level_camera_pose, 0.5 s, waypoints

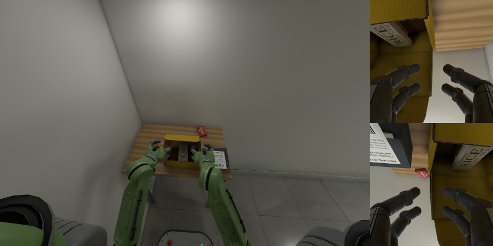R 89 570 384, 0 53 85, -100 4 -3, 35, tips 18 -25 147, 18 26 147, -18 26 147, -18 -26 146. L -122 570 403, 16 53 84, -97 -6 22, 35, tips 19 26 146, 18 -25 147, -18 -26 146, -18 26 146. Base. Camera 1604, 0 69 72, 100 0 0
R522643346500553585400504497035t500500500i500500500m500500500r500500500 L469642351516553584403494522035t500500500i500500500m500500500r500500500 B500500500

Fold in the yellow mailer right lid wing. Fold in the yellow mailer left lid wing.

R522647353500554584400504497016t500510500i500490500m500489500r500508500 L471647358515553583402495521019t500492500i500510500m500508500r500492500
